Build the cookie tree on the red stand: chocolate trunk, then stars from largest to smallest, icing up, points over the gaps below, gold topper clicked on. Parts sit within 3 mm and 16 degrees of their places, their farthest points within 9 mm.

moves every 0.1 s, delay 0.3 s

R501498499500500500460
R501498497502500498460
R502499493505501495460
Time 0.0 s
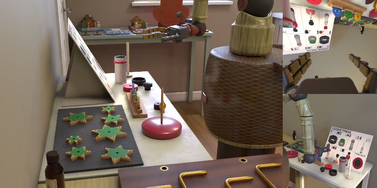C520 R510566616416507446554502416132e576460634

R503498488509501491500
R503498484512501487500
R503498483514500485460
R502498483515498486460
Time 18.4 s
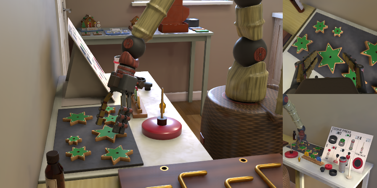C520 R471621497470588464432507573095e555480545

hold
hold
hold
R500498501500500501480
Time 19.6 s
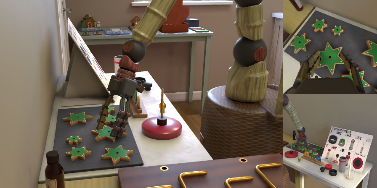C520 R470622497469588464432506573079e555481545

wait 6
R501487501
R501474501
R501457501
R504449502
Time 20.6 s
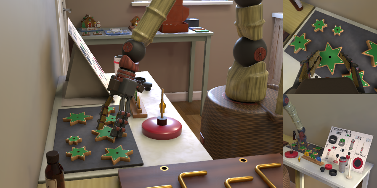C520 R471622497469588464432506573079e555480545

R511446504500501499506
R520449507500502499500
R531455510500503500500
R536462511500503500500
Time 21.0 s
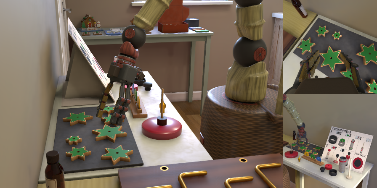C520 R471605497469588464432506573079e566470548

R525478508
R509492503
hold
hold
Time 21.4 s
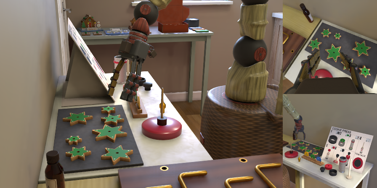C520 R484588501467588465435506576075e584463555

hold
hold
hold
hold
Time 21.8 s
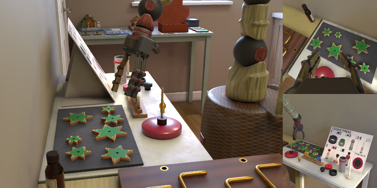C520 R483588501468588465435507576075e584463554

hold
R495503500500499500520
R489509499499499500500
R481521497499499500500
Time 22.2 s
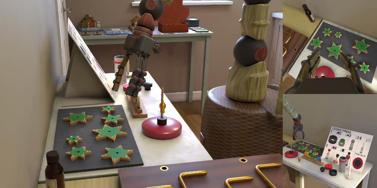C520 R484588501468588465435506576075e584463554

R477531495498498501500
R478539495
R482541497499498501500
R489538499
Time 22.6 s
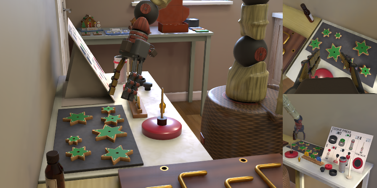C520 R478594500469588464434507575079e573467551

R495533501499499501500
R500524501
R501514501
R501506501
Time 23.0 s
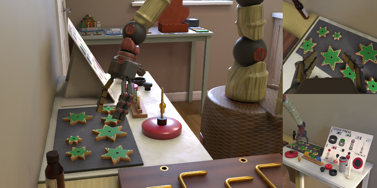C520 R471611498470587462432508573095e560476547

hold
hold
hold
R501506501
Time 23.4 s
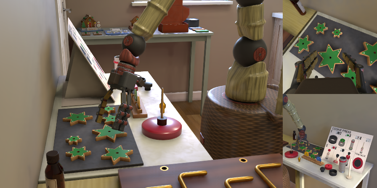C520 R471617498469587462432508573095e558479546

R502513501
R502513501
R501507501
hold
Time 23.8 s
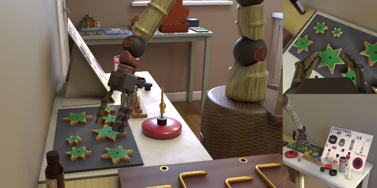C520 R471620498469587462432508573095e556481546

hold
hold
hold
R501499501500500501480
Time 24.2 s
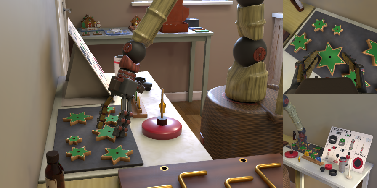C520 R471623498469587462432508573095e556482546

hold
hold
hold
hold
hold
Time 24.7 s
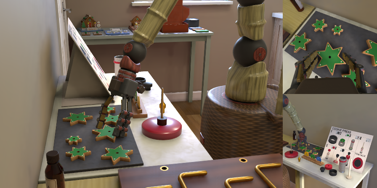C520 R471623498468587462432507573094e556482546

hold
hold
R501499501500500500494
hold
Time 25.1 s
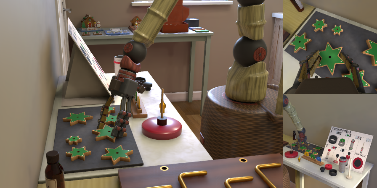C520 R471623498468587462432507573080e556482546

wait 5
R501487501
R501474502
R501458502
R504449502
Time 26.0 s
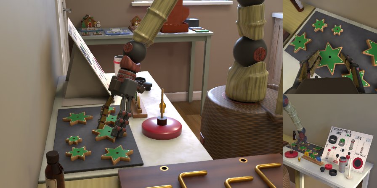C520 R471622498469587462432507573080e557481546

R511445503500501500500
R520448506500502499500
R530454509500503500500
R537460511500504500500
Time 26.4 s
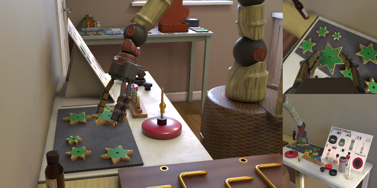C520 R473603498468587462432507573080e567471550

R544467512500504500500
R548474514500505499500
R551481515500505499500
R552487514500505499500
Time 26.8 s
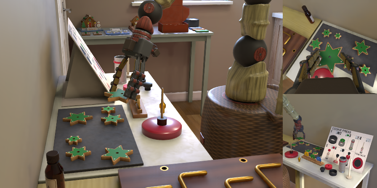C520 R487587502465586464436507577080e588463556

R548494513500504499500
R541498512500504499500
R529501509
R518502506
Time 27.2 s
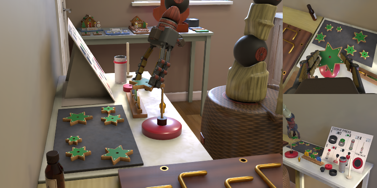C520 R508581507463586466442507581080e611461565

R509501503
hold
R502498501500501500500
hold
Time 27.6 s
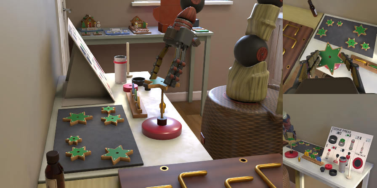C520 R516582510463587467444507582080e618461568

hold
R501502502
R501505502
R501507502
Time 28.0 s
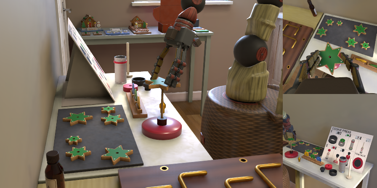C520 R516582510463587467444507583080e618461569

R501507501
R502509501
R502512501
R501518502
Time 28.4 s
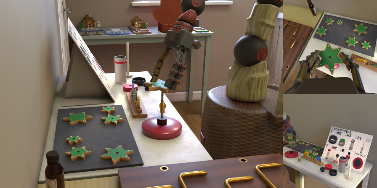C520 R516586510463587467444507583080e616461568

R501523502
R501527502
R501529501
R502528501
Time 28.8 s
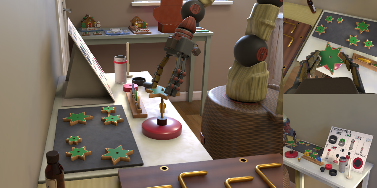C520 R516593510463587467444507583080e611462565

R502526501
R501522502
R501518502
R501512501
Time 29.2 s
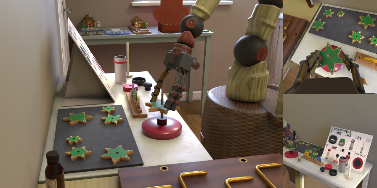C520 R516606510463587467444507583080e605468562

R501507501
R501502501
hold
hold
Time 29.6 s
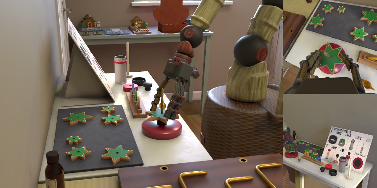C520 R516612510463587467444507583080e603473562

R501499501
R501499501500500500510
hold
hold
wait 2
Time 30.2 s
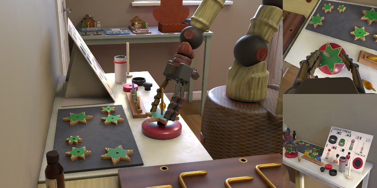C520 R516613510463587467444507583080e603473562

hold
hold
hold
hold
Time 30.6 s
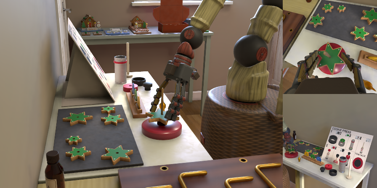C520 R516613510463587467444507583090e603473562

hold
R497489500
R490480498500501500500
R473480493500504500500
R456486489500507500500
R446491490500509500500
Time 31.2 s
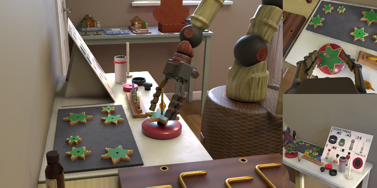C520 R515609509462587467445507583090e602470561

R444493493499510500500
R444493499499510501500
R445494504499510501500
R444496509500510501500
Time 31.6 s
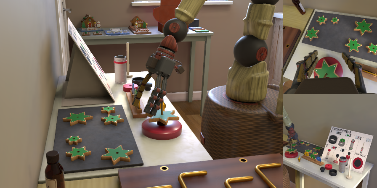C520 R494605505460587472455508589090e584466553

R444499513500510501500
R445502519500511501500
R447504525499511501500
R450507531499510501500
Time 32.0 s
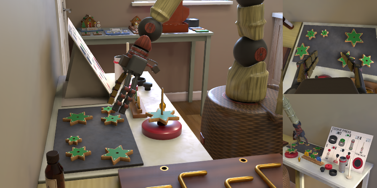C520 R470604508456587478468508594090e567467548

R454510534500510501500
R460514534500509501500
R467519531500507502500
R480520522500504502500
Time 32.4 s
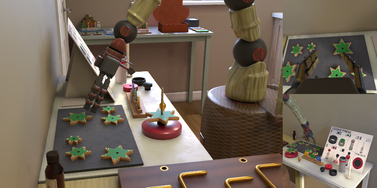C520 R448608519454587484482509598090e552473549

R494518511501502501500
R501510503
hold
hold
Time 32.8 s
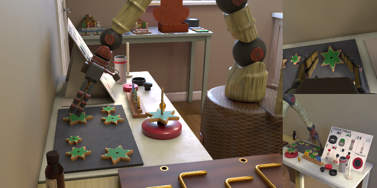C520 R438616528452587487489509599090e543480550

hold
hold
hold
R502507502
R502514502
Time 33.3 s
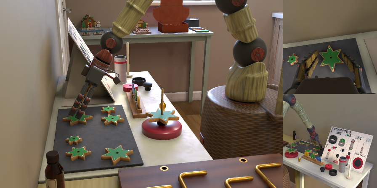C520 R439617528452587488489508599090e542480550

R502514502
R501507502
hold
hold
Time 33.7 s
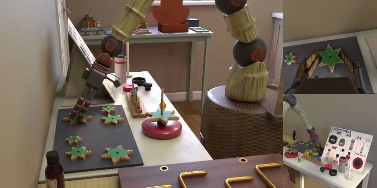C520 R439622528452587488489508599090e540482550

hold
hold
R501499501499500500480
hold
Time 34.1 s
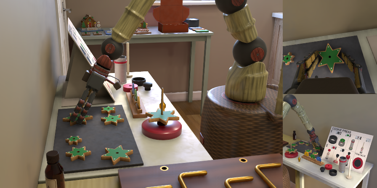C520 R439622528452587488489508599090e539483550

hold
hold
hold
hold
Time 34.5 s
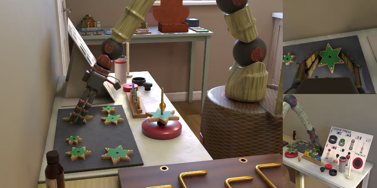C520 R439622528452587487489509599090e540483550

hold
hold
hold
R501499501500500500494
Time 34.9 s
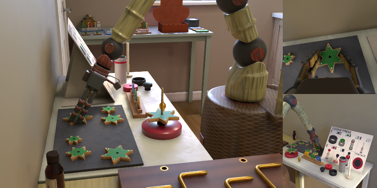C520 R439622528452587487489509599075e540483550

hold
hold
hold
hold
hold
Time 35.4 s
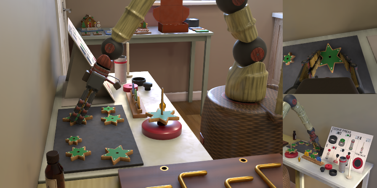C520 R439622528452587487489509599074e540483550

hold
hold
R501499503
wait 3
R501487502
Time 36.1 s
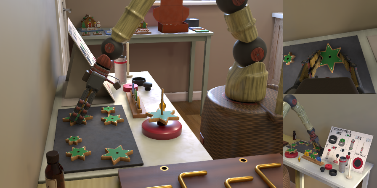C520 R439622528452587487489509599074e540483550

R501472501
R503455501
R508447500
R519446498
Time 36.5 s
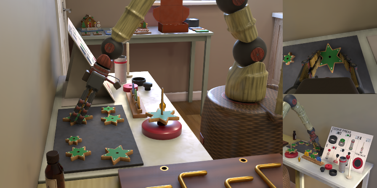C520 R439619528452587487489509599074e542480550

R531452494
R542461491500501500500
R548468489
R552474489500501499500
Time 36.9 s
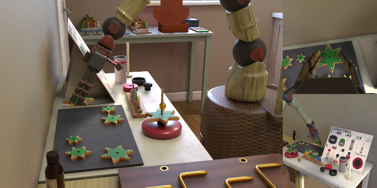C520 R444599528452587487489509599074e558470553

R554478489
R555483488
R557486488
R557489487499501499500
